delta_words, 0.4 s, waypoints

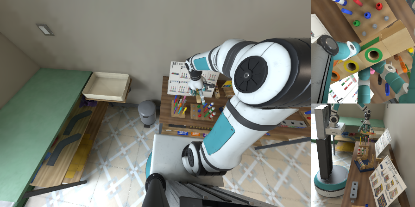R 293 589 440, 38 92 -6, -91 39 13, 20, tips 0 -20 145, 90 -29 145, 9 15 145, -9 15 146, -100 -33 140. Base. Camera 844, 0 86 51, 100 0 0

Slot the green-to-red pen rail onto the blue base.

R right 0 tipaway 0 close 14t500520487i500500500m500482492r498479490l500500500 B500377499
